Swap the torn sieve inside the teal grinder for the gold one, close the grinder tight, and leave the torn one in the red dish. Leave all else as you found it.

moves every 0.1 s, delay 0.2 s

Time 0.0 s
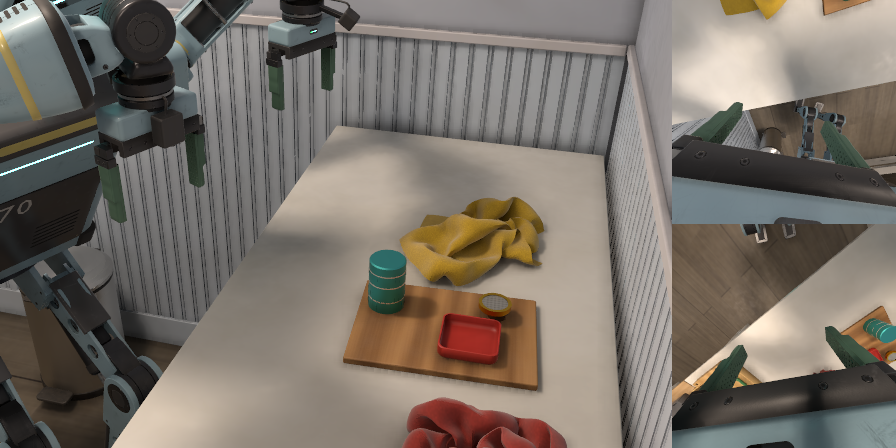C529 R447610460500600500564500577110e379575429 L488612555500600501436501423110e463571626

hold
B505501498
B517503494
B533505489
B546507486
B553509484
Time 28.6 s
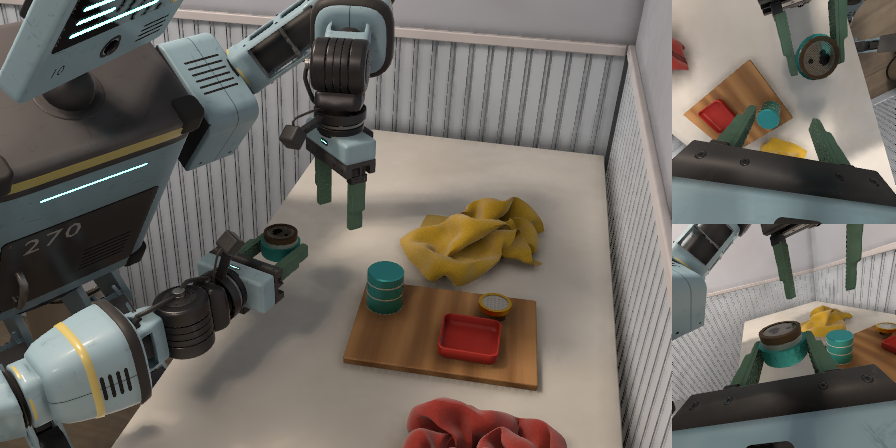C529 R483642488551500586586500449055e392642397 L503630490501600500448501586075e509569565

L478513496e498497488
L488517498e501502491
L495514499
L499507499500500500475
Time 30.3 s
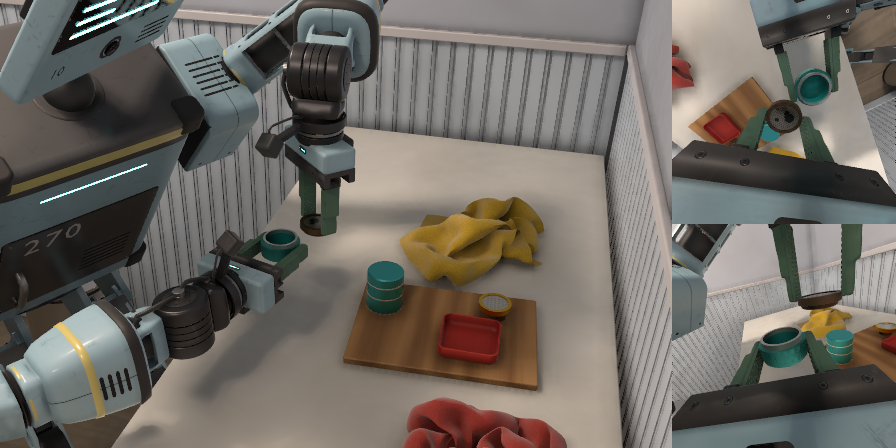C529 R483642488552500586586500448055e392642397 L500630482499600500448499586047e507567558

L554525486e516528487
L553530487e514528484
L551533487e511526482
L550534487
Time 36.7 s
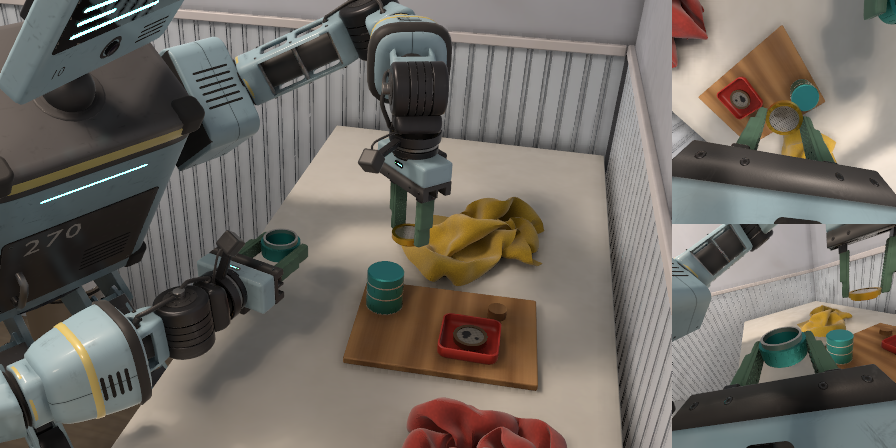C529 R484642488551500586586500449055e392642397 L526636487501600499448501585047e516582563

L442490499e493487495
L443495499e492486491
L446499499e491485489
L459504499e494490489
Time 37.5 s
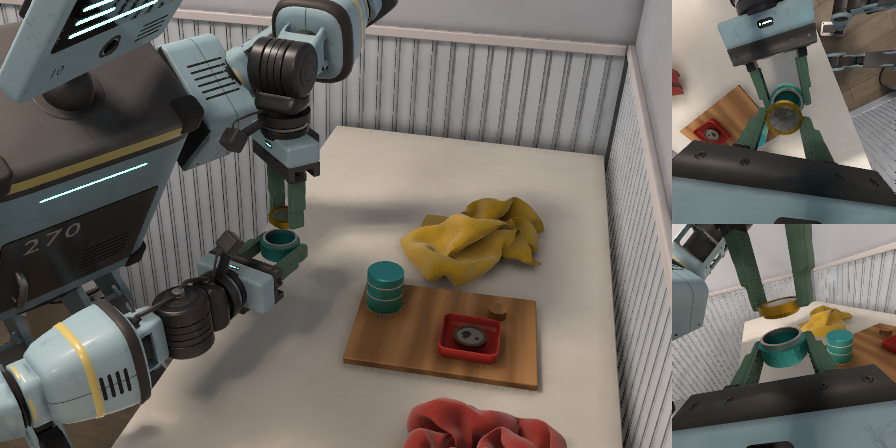C529 R483642488552500586586500448055e392642397 L484630486501600500448501586047e510570558

hold
L500501500
hold
hold
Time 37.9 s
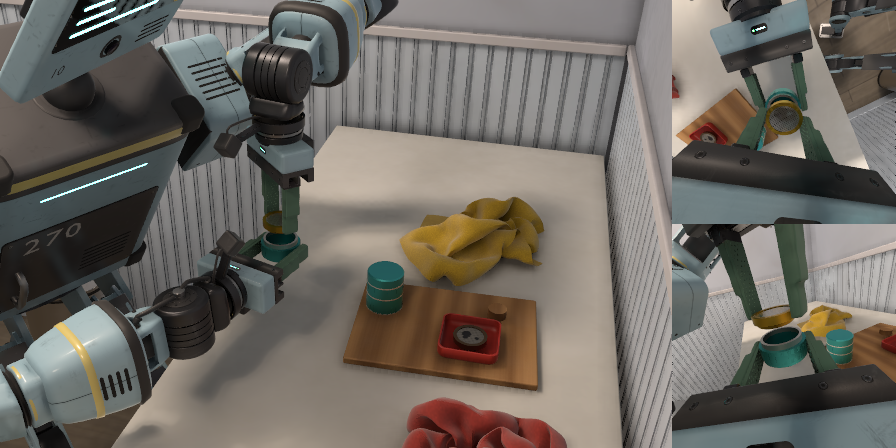C529 R484642488552500586586500448055e392642397 L483632486500600500448500586047e510570557

hold
L500503499
L500507498
L500508499
L500506499
L500505500
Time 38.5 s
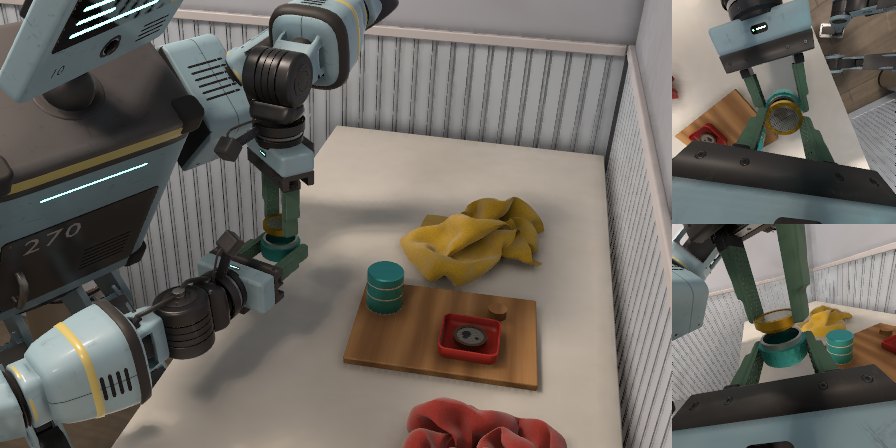C529 R483642488552500586586500448055e392642397 L483633485500600500448500586047e510570557

L500506500
L501506500
L500505500
hold
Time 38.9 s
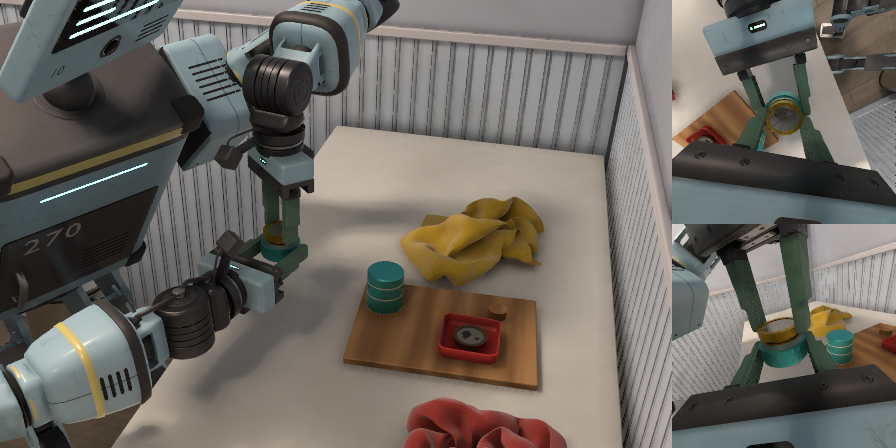C529 R483642488552500586586500448055e392642397 L483636485500600500448500586047e511571556

hold
L500501500
hold
L500501500500500500517
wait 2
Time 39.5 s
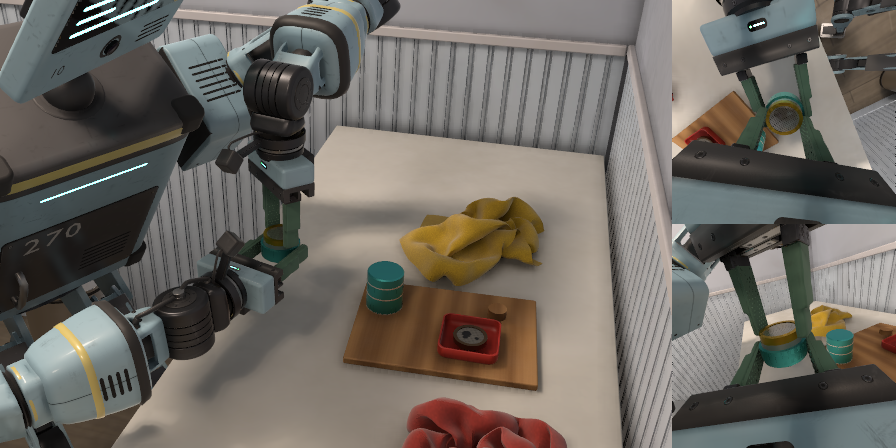C529 R483642488552500586586500448055e392642397 L483637485500600499448500586047e511571556

hold
L500498500
L501489500
L505481501e498498505
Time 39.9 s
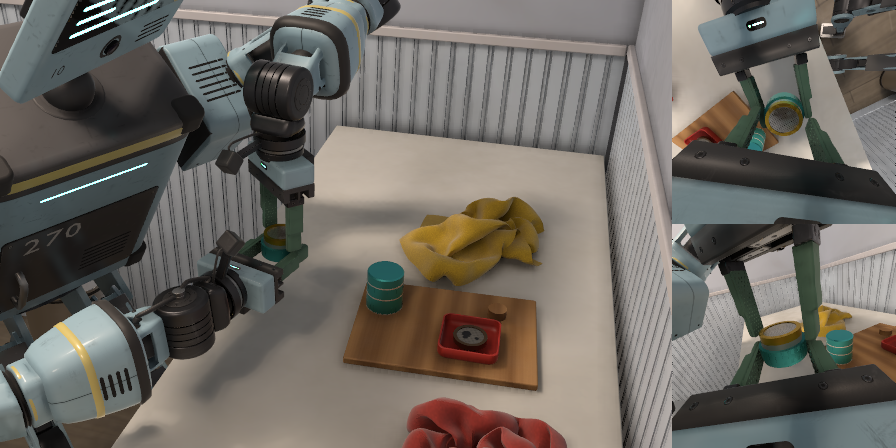C529 R484642488552500586586500448055e392642397 L483637485500600499448500586064e511571556

L517483504e502503511
L531491507e506509516
L545498510e508514520
L554502512500500500506e509518521
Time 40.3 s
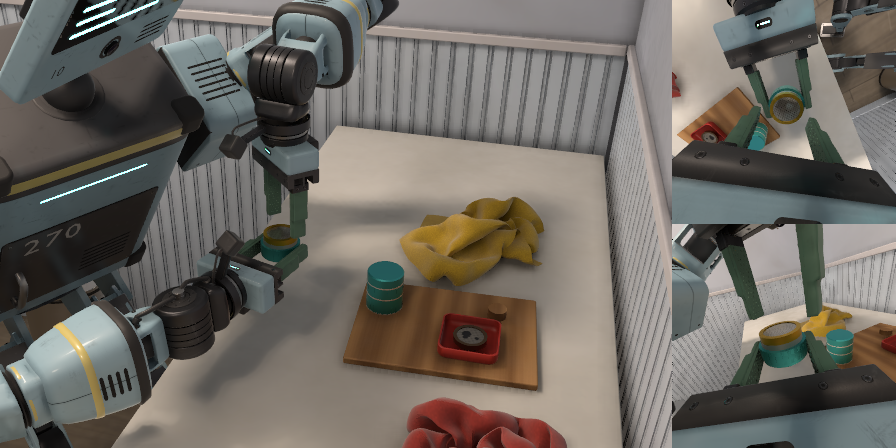C529 R483642488552500586586500448055e392642397 L486631486500600500448500586064e511571558

L556509512e509519519
L553518512500500499515e509520515
L542532510
L530541507
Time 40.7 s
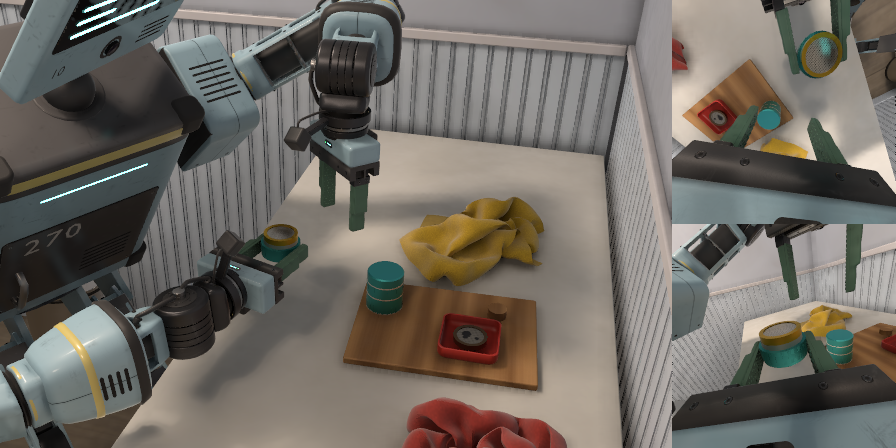C529 R484642488552500586586500448055e392642397 L507632491499600500448500586070e514578567

L517538503
L507527501
L502515500
hold
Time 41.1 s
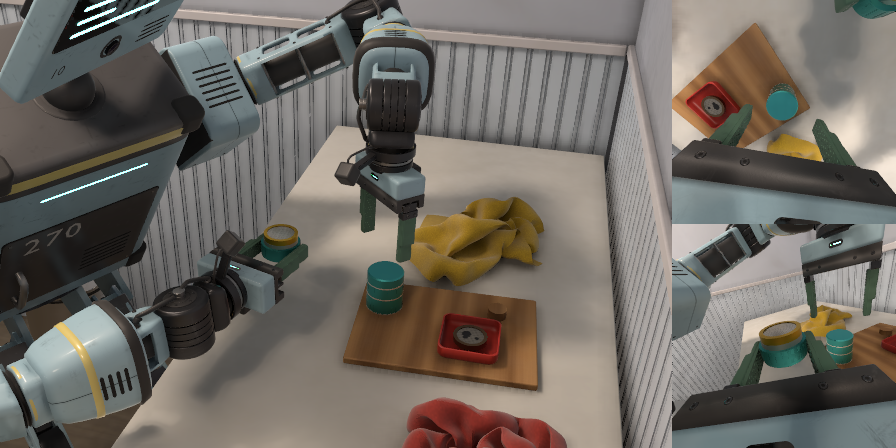C529 R484642488552500586586500448055e392642397 L521647494499600500448500586085e518586570

L500501500
hold
hold
L500512500500500500489e503508499
L500524500500500500486
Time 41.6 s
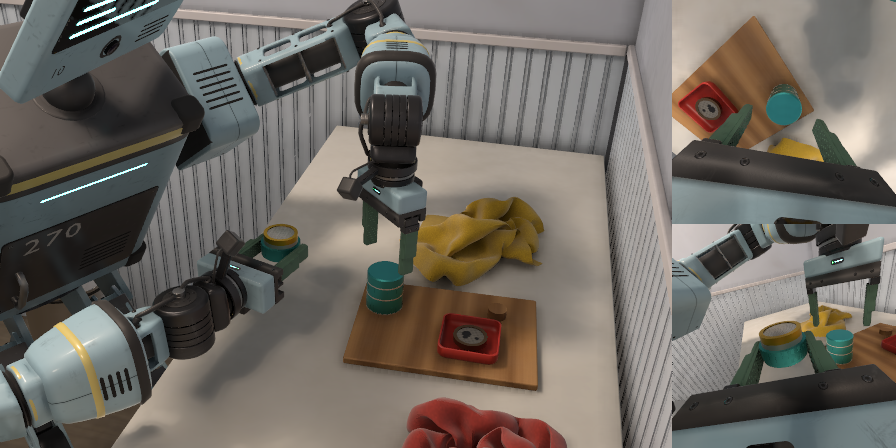C529 R484642488552500586586500448055e392642397 L522651494500600500448500586085e518587570

L500534500
L500536500
L499532500
L500524500
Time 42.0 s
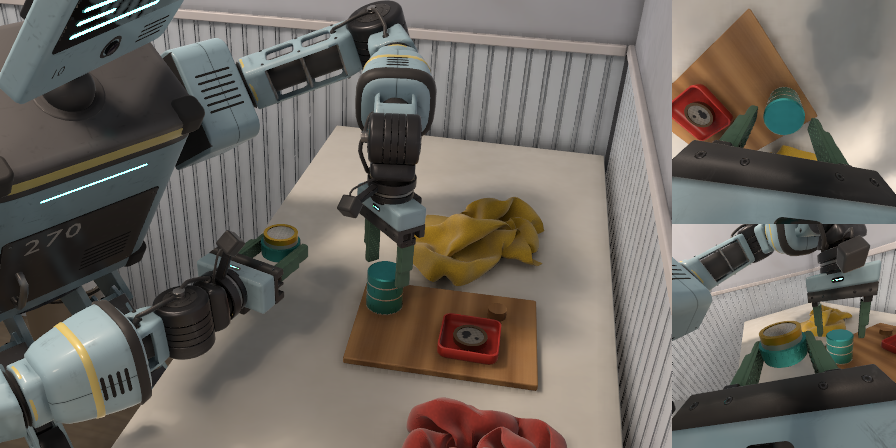C529 R484642488552500586586500448055e392642397 L522660494500600500448500586071e520591569

L500514500
L500507500
hold
hold
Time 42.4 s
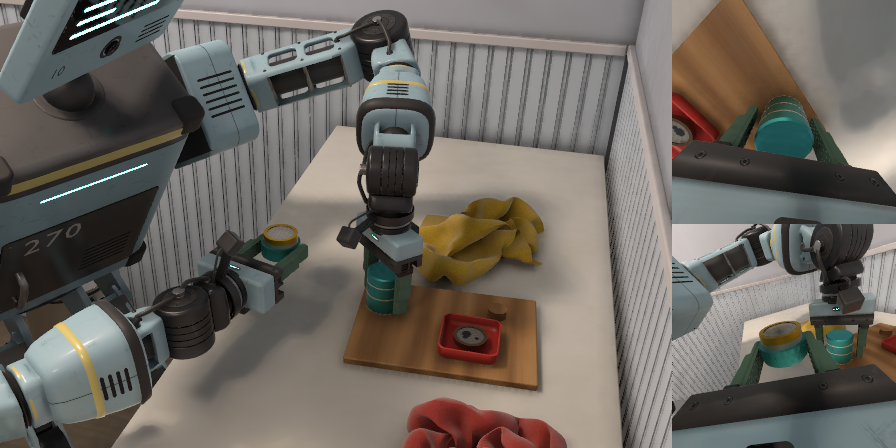C529 R484642488552500586586500448055e392642397 L522670494500600500448500586071e521594568

L500499500500500500473
hold
hold
hold
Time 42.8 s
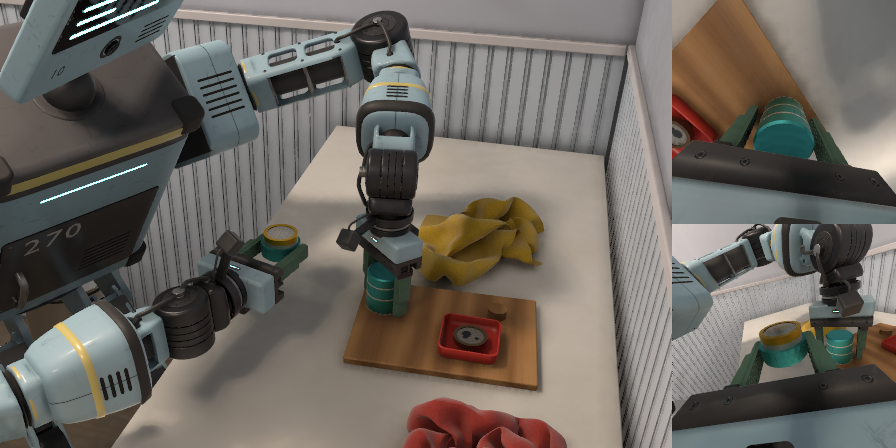C529 R484642488552500586586500448055e392642397 L522671494500600500448500586064e521594567

hold
hold
L500488500e499498503
L499473499e497492504
L495458499e495486505
